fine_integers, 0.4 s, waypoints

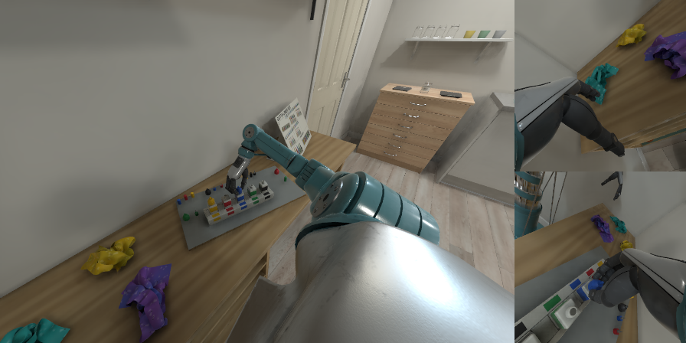R 429 -475 888, 0 0 -100, 25 97 0, 19, tips 15 31 124, 24 65 125, 6 65 125. L 374 179 914, -6 0 -100, -100 0 6, 96, tips 15 12 123, 21 -106 124, 4 -106 125. Base. Head -60 38. Camera 114 -75 1370, 39 -68 -61, -87 -50 0
42886,-47505,88803,3888,31165,-59,1911,1540,3102,12369,2393,6549,12464,592,6478,12524,37391,17898,91395,21898,-21909,-684,9600,1514,1198,12310,2122,-10567,12424,412,-10621,12529,0,0,0,-10484,6619

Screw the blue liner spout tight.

42731,-47372,88726,15953,27077,-61,333,1683,4584,11942,2286,5785,12327,598,5503,12203,37360,17934,91478,21945,-21953,-644,9600,1513,1198,12310,2122,-10567,12424,412,-10621,12529,-20,-51,-2,-10481,6619
